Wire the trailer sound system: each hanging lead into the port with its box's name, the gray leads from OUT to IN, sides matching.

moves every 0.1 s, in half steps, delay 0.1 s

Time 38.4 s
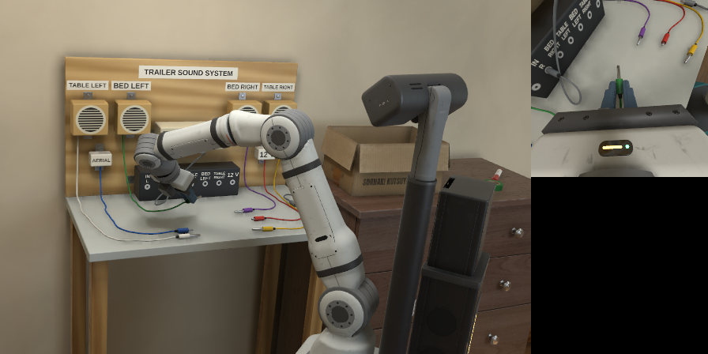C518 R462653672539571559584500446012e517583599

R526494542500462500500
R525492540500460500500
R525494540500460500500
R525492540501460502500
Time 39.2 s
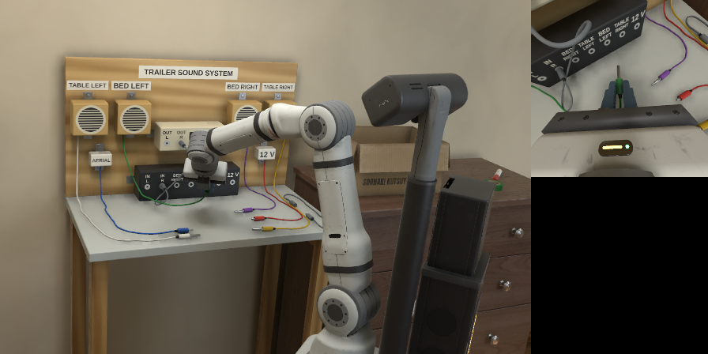C518 R472651689502571570600500497012e538575595

R524496537500460500500
R518502538500462500500
R508512539500466500500
R497526539500470500500
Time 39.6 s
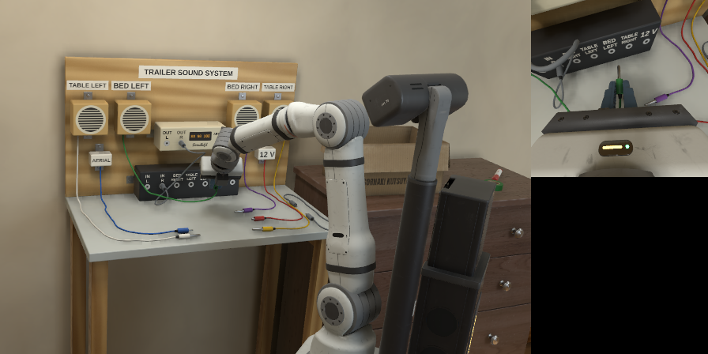C518 R476651696483572568597500524012e545574594

R492532534500474500500
R489532526500480500500
R491520518502488499500
R496510508
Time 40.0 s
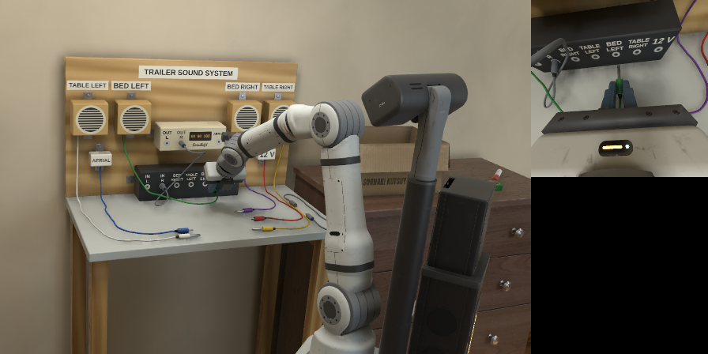C518 R474657702472572564592500540012e543575599

R498502501500498500500
hold
R500498500
hold
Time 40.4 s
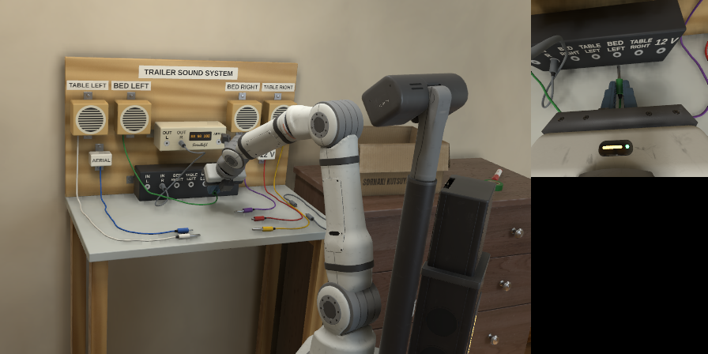C518 R474657703471572564591500541012e543575600

R499500503
R493500513499498498500
R489500524497496499500
R487500527
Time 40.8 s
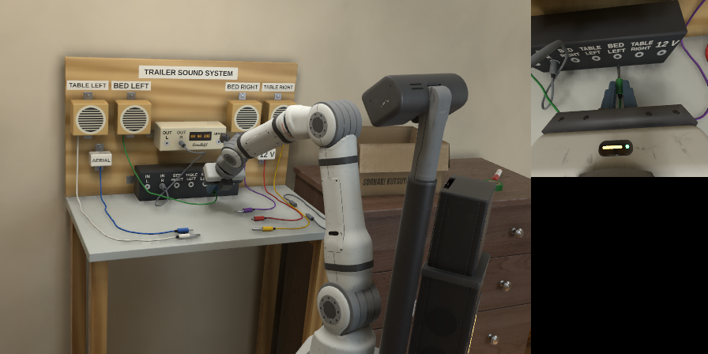C518 R473657705471572563591500542012e542575601

R491500519
R493498513
R495498512
R495500512
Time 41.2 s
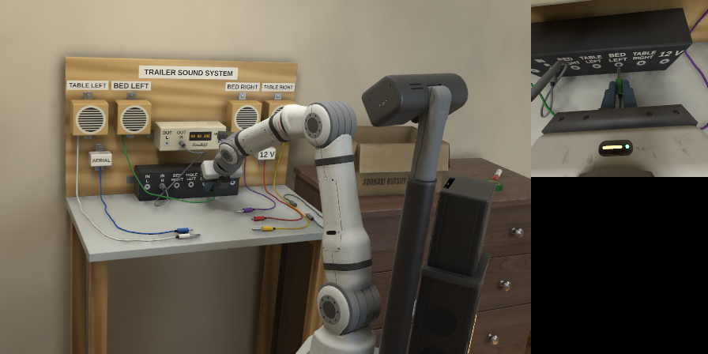C518 R471657708471573562590500543012e540577604

R497500509
hold
hold
hold
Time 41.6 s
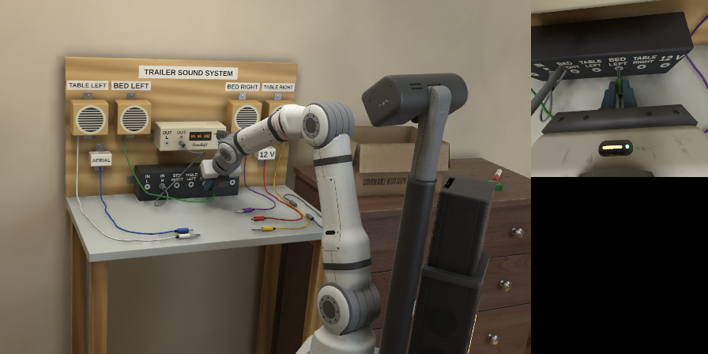C518 R470657710471572562590500543012e539577606

R497500509
R493500517
R490500522
R489498524
R487500527
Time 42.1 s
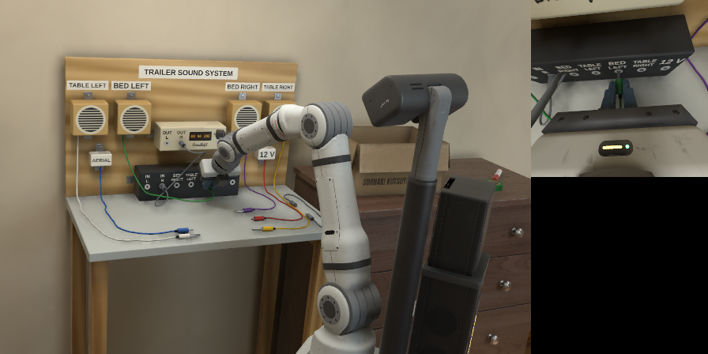C518 R470657712471573562591500542012e538578608

R488500529
R485500534
R485500532
R489500524
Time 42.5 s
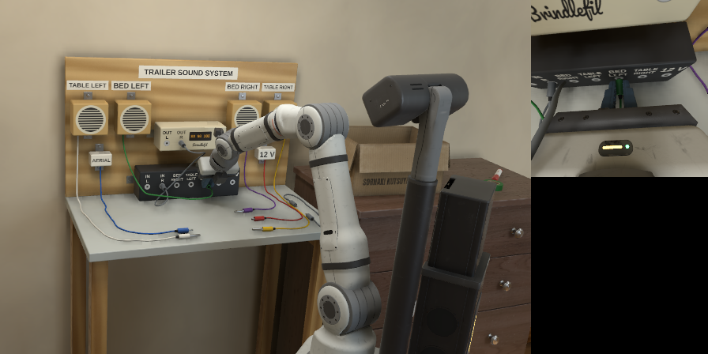C518 R468657715471573561591500542012e536579610

hold
hold
R494500514
R496500508
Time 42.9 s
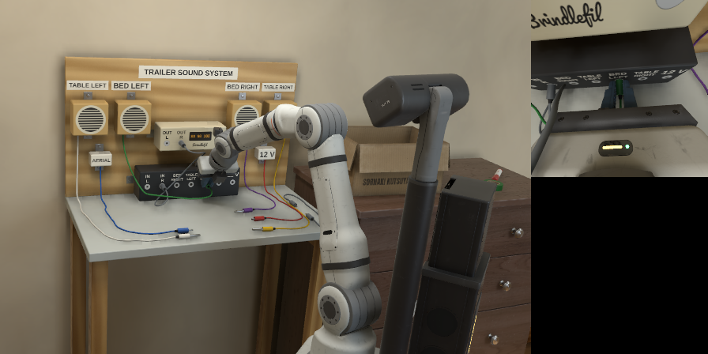C518 R468657715472574561591500542012e536580611

R499500503
R501500497
hold
R501500496
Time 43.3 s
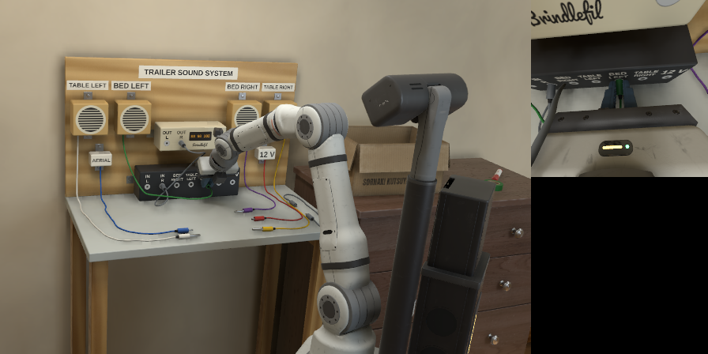C518 R468657715471573562591500542012e536579610

hold
hold
R501500496500498500514
hold
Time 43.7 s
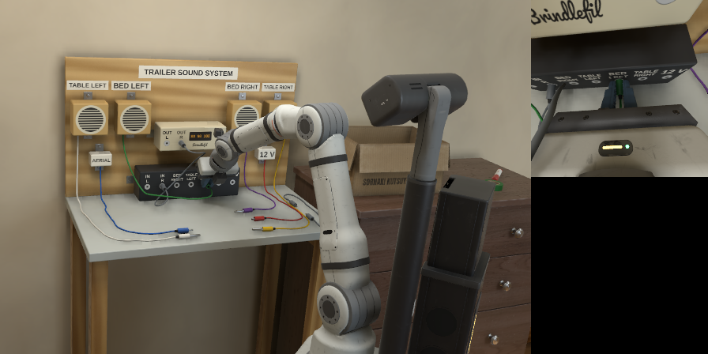C518 R468657715471572563591500542012e536579610

hold
hold
hold
hold
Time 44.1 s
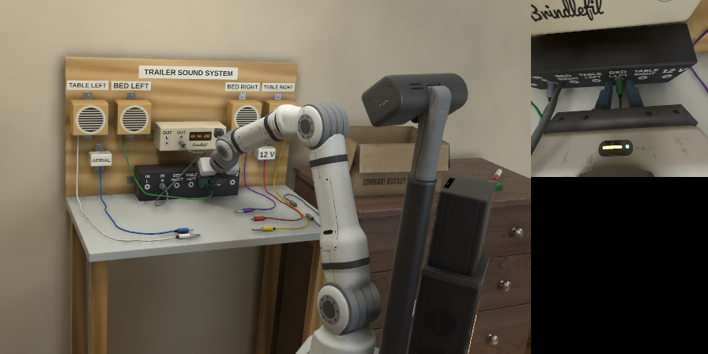C518 R468657715470572562590500543026e537579610

R500496500
R506480486497498499500
R513464469495492497500
R525448452494482495500
R532446448494474495500
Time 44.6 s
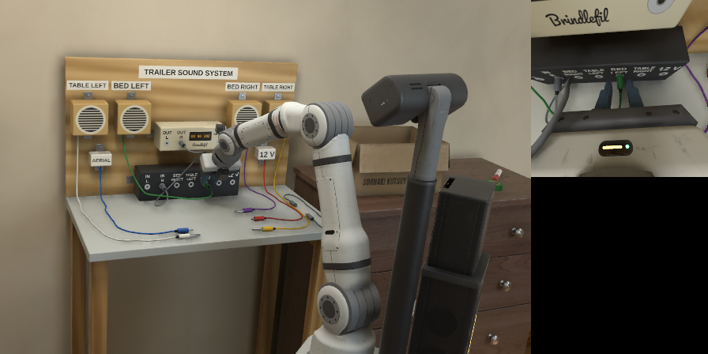C518 R470653711469574560589500546026e539578607

R533462458494466495500
R530484476495462497500
R526504490497460497500
R525504492499458498500
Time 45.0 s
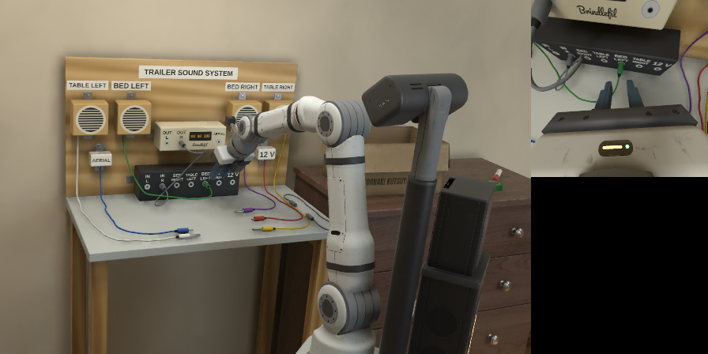C518 R476647704458577548576500565026e547574600

R525504492499458498500
R527506494499458498500
R527506492499460498500
R527506492499460498500
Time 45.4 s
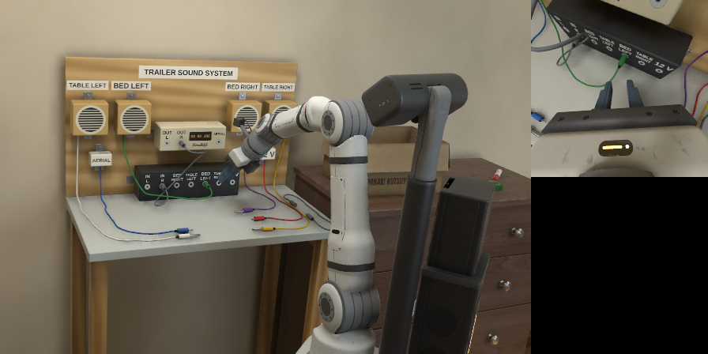C518 R481648702447577534554500584026e549574601

R527506492499460498500
R529508491499458498500
R531506490500460500500
R531504490499460503500
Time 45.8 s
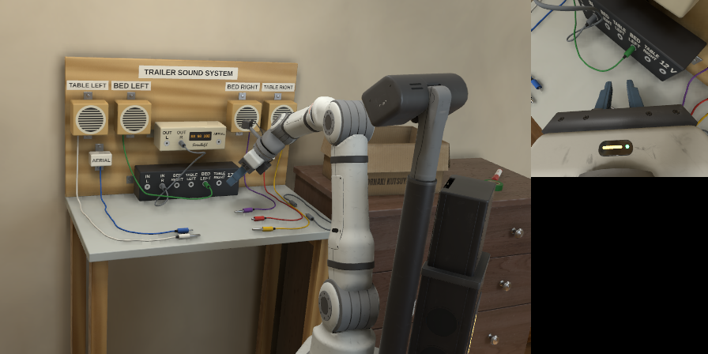C518 R487649701440578518528500596026e551575605

R529506491499460503500
R529506491501460502500
R531506490501460502500
R531506490501460502500
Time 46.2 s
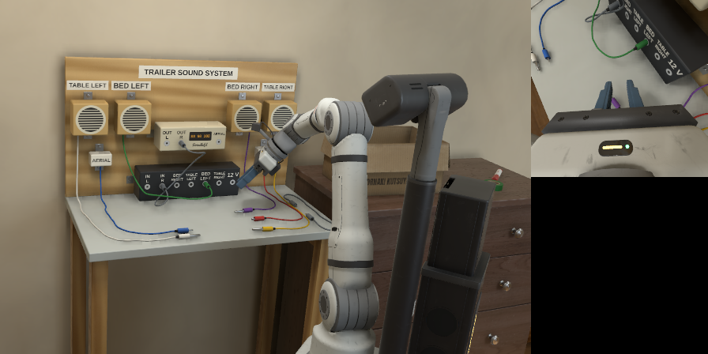C518 R493650699436577500501500600026e552577612

R531508490499460503500
R529508491499460503500
R524510490499460504500
R518516492498462507500
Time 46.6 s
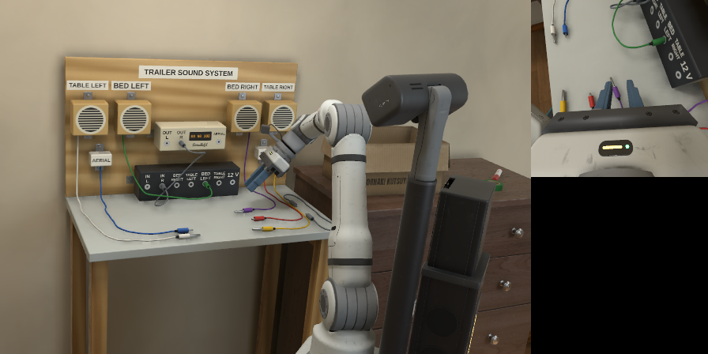C518 R499651697437575482473500596026e552580619

R512520492498466507500
R505522494498472507500
R500518494497478505500
R499514498497484505500
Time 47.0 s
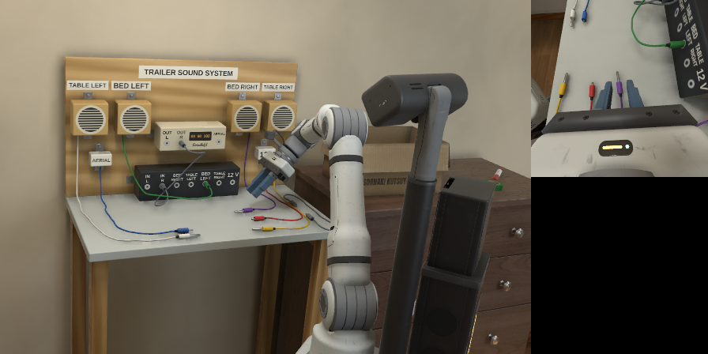C518 R501655696439572467452500588026e552584627

hold
R500502500
hold
hold
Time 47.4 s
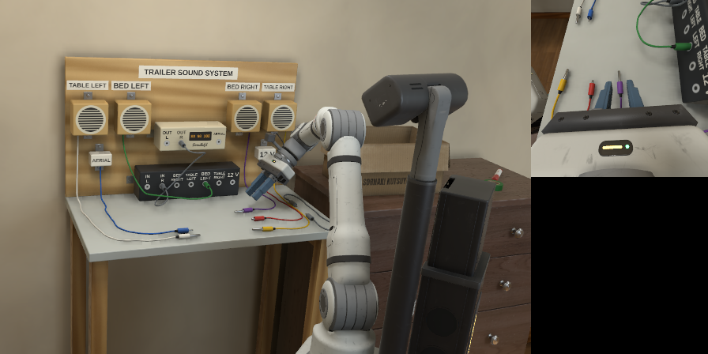C518 R501656695439571463448500585026e551586630

hold
R497514497
R494528495
R492540496
R494538495
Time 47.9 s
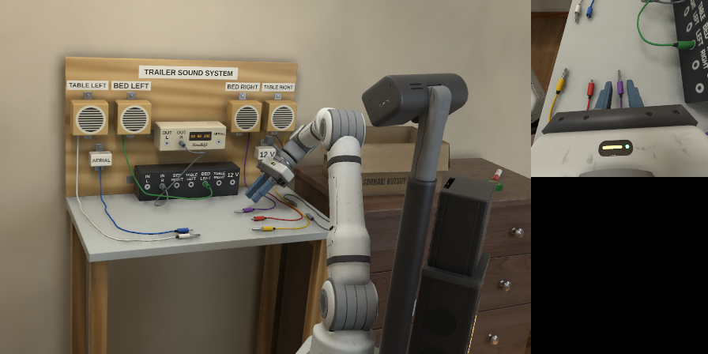C518 R501659695439571463448500585026e551586630

R495532497
R497524497
hold
R500506500
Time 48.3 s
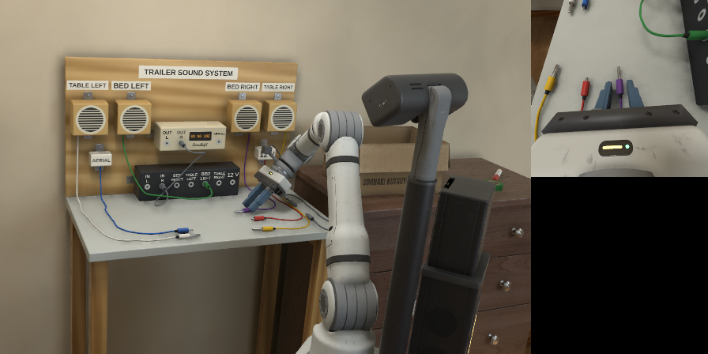C518 R499666694439571463448500585026e550587632

hold
R500500500
hold
hold
R500500500500498500474
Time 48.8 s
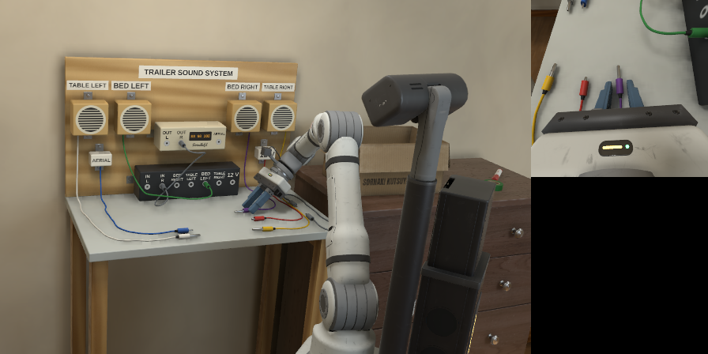C518 R499666694439571463448500585026e550587632

hold
hold
hold
hold
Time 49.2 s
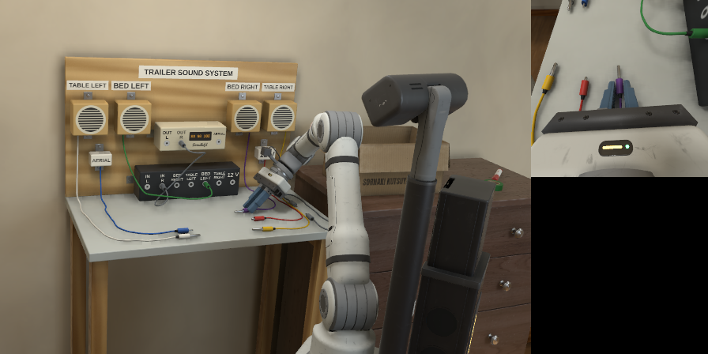C518 R499666694440571463447500585013e550588633

hold
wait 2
R500496500499502498500
R501484502501508496500
R501468502504514492500
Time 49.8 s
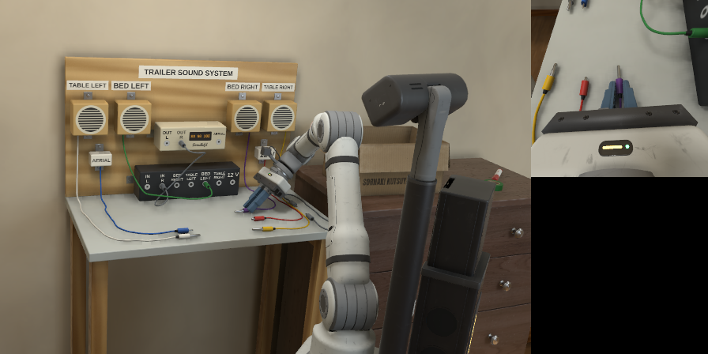C518 R499666694440571463448500585012e550587632

R497452503505522490500
R493448504507530487500
R484458503505536488500
R477470501503538489500
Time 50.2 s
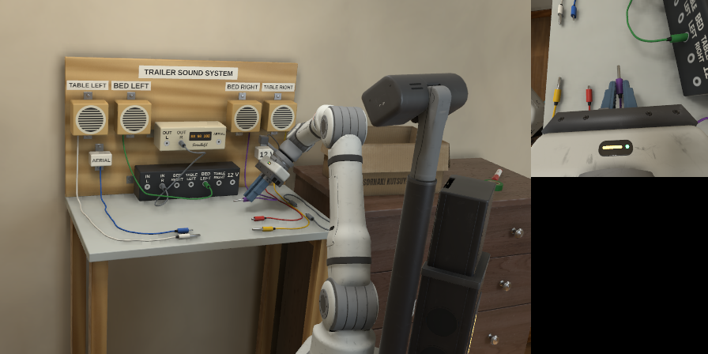C518 R499657695440577476463500593012e551583625

R471484503500538492500
R469492501500538494500
R466498500501538496500
R466498500501538496500
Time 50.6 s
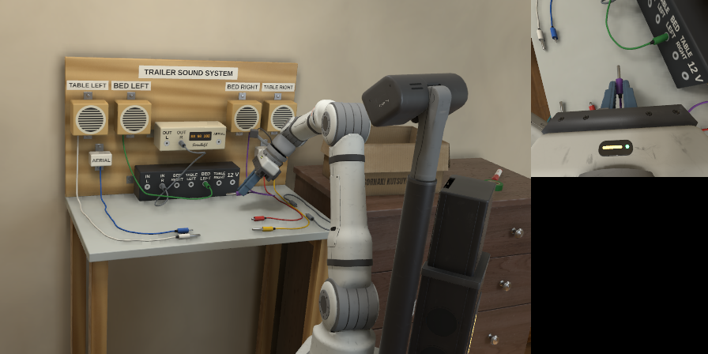C518 R493654695441580493489501599012e550579615

R469498501501540496500
R469496501501540496500
R468496499501538496500
R468498499499538496500
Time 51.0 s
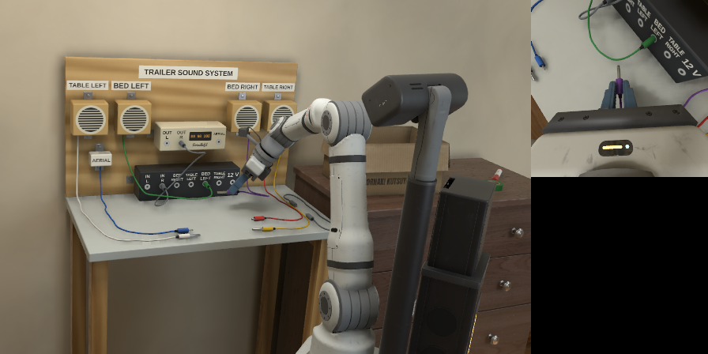C518 R486654695444582509517500599012e550576608

R468496499499538496500
R468496499499540498500
R468496499502540499500
R468496499503540501500
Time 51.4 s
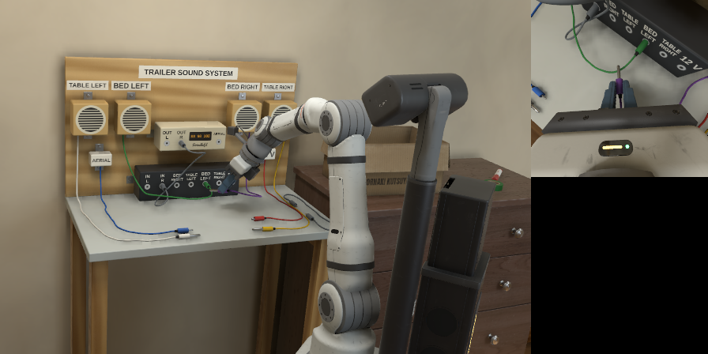C518 R480654695450583523543500590012e548575603

R468496499503538501500
R468498499503538503500
R470496499503538503500
R470496499501540504500
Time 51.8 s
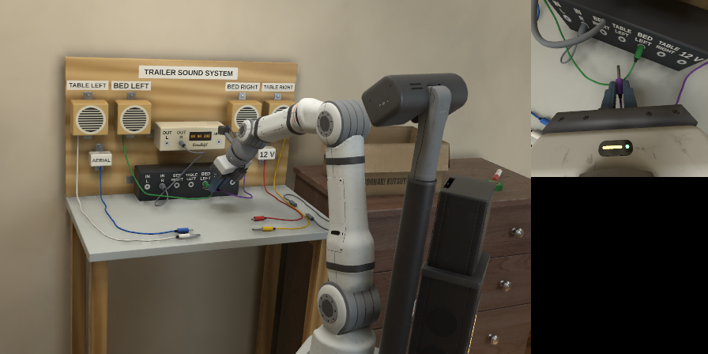C518 R474653695458582538565499576012e547574600

R470496499501540504500
R468496499504540505500
R468498497504538505500
R463502497506536506500
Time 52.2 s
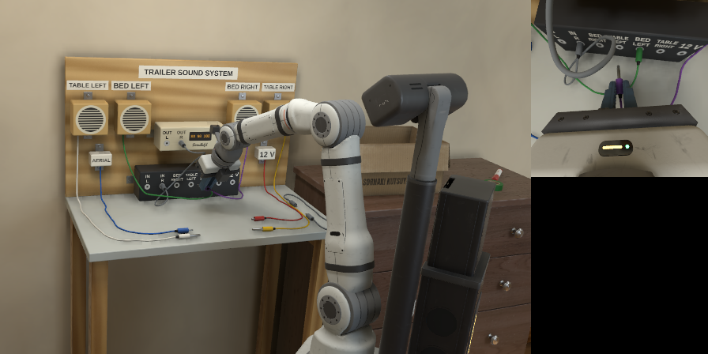C518 R467652695468580550583499556012e544575599

R451516498511526507500
R442524497515516508500
R446526496515506508500
R459520496513502507500
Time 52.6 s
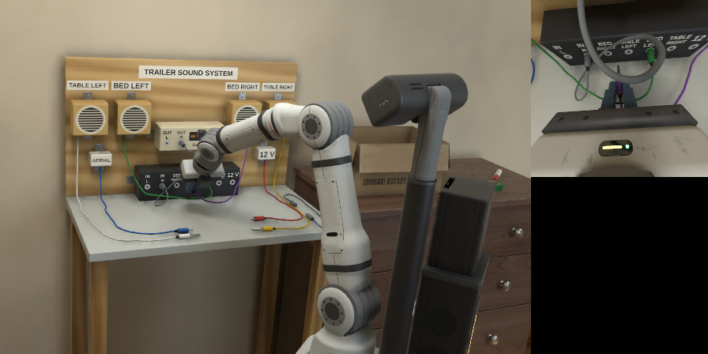C518 R457656694473575561591499542012e537576600

R479512498
R492506500
R500498500501500502500
hold
